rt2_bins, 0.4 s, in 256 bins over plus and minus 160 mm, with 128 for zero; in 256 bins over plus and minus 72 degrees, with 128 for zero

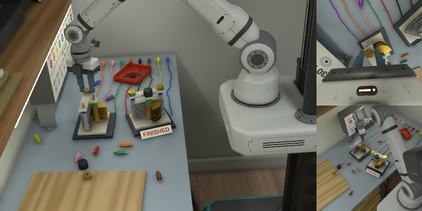R 644 -134 136, -1 1 -100, -90 44 1, 33. Base. Camera 374 1312 924, 1 -85 -52, -100 3 -6

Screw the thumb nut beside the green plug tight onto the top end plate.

0 128 128 128 128 128 110 253 128 128 128
